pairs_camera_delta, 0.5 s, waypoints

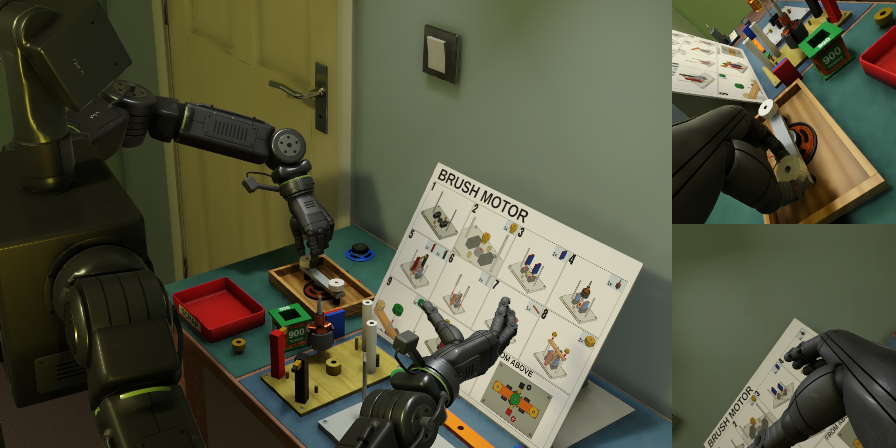R 165 105 1196, -2 -59 81, 100 -1 1, 81, tips 13 -10 103, 18 89 104, 3 90 105, -11 90 102, -24 88 86. L -52 63 1714, -1 89 45, -56 -38 73, 10, tips 12 -24 104, 13 -56 105, 5 -37 57, -8 -34 51, -18 -34 46. Base. Camera 884, 0 -89 -45

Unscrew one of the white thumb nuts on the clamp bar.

R: position x=+0 y=+0 z=+0 rotation rx=-0.1 ry=+0.0 rz=+0.0 | L: position x=+0 y=+1 z=+1 rotation rx=+0.5 ry=-29.8 rz=-15.6 grip=-10 thumb thumb_x=+3 thumb_y=-24 thumb_z=-9 index index_x=+4 index_y=+26 index_z=-11 middle middle_x=+0 middle_y=-1 middle_z=-4 ring ring_x=+0 ring_y=-1 ring_z=-4 little little_x=+0 little_y=-1 little_z=-3 | base forward=+0 left=+0 turn_left=+0.0
